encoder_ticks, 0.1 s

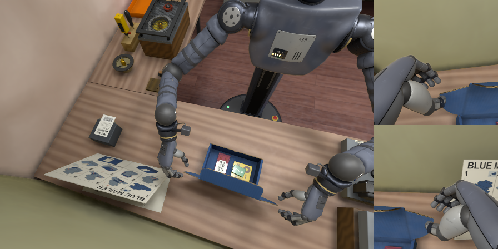R joints 41 42 -22 98 51 -72 51, 634 -253 230, 14 51 -85, 96 -26 0, 28, tips 15 25 124, 21 68 125, 4 68 125, -12 68 122, -28 70 109. L joints 55 34 -48 100 41 -70 74, 640 102 227, 13 -51 -85, -97 -25 0, 26, tips 15 -27 124, 21 -67 125, 4 -69 125, -13 -69 122, -27 -71 109. Torso joints 723. Base. Camera 716 -125 929, -33 -23 -91, -33 94 -11
2509,2527,1797,3168,2628,1228,2631,28,15,25,124,21,68,125,4,68,125,-12,68,122,-28,70,109,2678,2436,1498,3182,2520,1246,2894,26,15,-27,124,21,-67,125,4,-69,125,-13,-69,122,-27,-71,109,723,0,0,2048

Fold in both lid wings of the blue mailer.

2507,2526,1797,3166,2628,1231,2629,26,15,27,124,21,66,125,4,66,125,-12,66,122,-28,68,109,2677,2435,1497,3181,2518,1246,2895,25,15,-28,124,21,-66,125,4,-66,125,-13,-67,122,-27,-69,109,723,0,0,2048
